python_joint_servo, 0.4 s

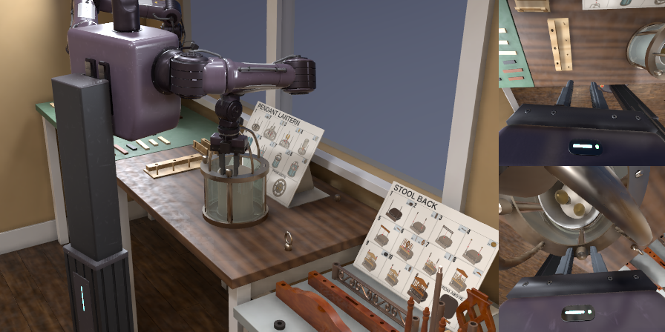R joints 85 31 -107 117 -74 -12 148, 353 -85 200, 0 0 -100, 45 -89 0, 32. L joints 128 52 -131 97 -77 21 -73, 496 329 366, 0 0 -100, -37 -93 0, 32. Torso joints 929. Base. Camera -988 -1392 990, 68 62 -38, 67 -74 0
right.servo_j([1.491, 0.534, -1.866, 2.039, -1.298, -0.213, 2.586])
right.gripper.move(0.032)
left.servo_j([2.232, 0.913, -2.292, 1.701, -1.346, 0.360, -1.267])
left.gripper.move(0.032)
torso.move(0.929)
base.move(0.000, 0.000, 0.000)

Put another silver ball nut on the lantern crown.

right.servo_j([1.771, 0.522, -1.925, 2.157, -1.264, 0.004, 2.705])
left.servo_j([2.237, 0.913, -2.291, 1.702, -1.351, 0.363, -1.268])
torso.move(0.926)
